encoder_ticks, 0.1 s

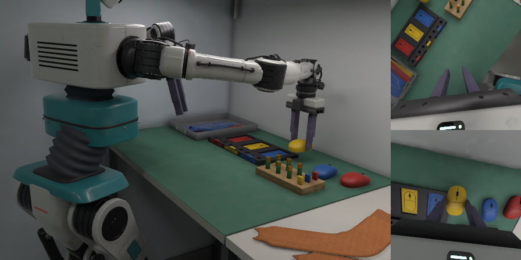R joints 79 56 -79 59 83 -88 25, 539 -495 62, 0 0 -100, -39 -92 0, 57. L joints 83 -9 -74 104 77 -97 39, 286 -164 177, 8 -25 -97, -94 -34 1, 39. Torso joints 341. Base. Camera -759 -920 474, 80 53 -27, 56 -83 2
2944,2681,1151,2714,2997,1044,2336,57,2987,1942,1209,3231,2925,946,2495,39,341,0,0,2048

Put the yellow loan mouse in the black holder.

2946,2668,1159,2761,2992,1029,2400,53,2987,1942,1209,3231,2924,946,2495,39,341,0,0,2048
